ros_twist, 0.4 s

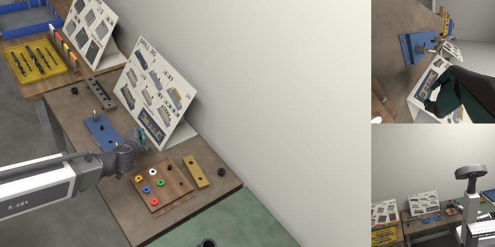R 668 253 94, 79 14 -60, -17 98 0, 10, tips 15 28 122, 15 68 123, 6 36 87, -9 31 78, -18 32 70. Base. Camera 361 -523 1093, 36 59 -72, 89 -44 9

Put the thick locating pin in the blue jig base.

twist: {linear: {x: 0.114, y: -0.187, z: -0.051}, angular: {x: 0.01, y: -0.01, z: -0.30}}
gripper: {position: 0.009}
thumb: {thumb_x: 0.000, thumb_y: 0.000, thumb_z: 0.000}
index: {index_x: 0.000, index_y: 0.000, index_z: 0.000}
middle: {middle_x: 0.000, middle_y: 0.000, middle_z: 0.000}
ring: {ring_x: 0.000, ring_y: 0.000, ring_z: 0.000}
little: {little_x: 0.000, little_y: 0.000, little_z: 0.000}
cmd_vel: {linear: {x: 0.000, y: 0.000}, angular: {z: 0.000}}
